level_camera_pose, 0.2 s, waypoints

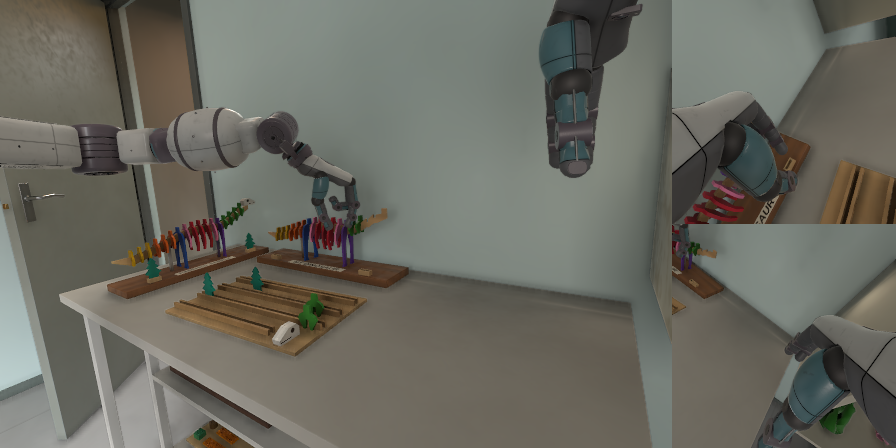R 234 12 358, 0 100 0, 51 0 86, 119, tips 21 -14 152, 30 130 154, 6 130 155. L -3 152 842, 3 100 1, -96 4 -27, 15, tips 21 -33 153, 23 -82 155, 9 -54 93. Base. Camera 338, -1 18 98, 100 6 0
R558503340500600500551500586119t500500500i500500500m500500500 L499538461503600501404504473015t500500500i500500500m500500500 B500500500

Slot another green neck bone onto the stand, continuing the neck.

L496541453502600500401502489015t500501500i499500499
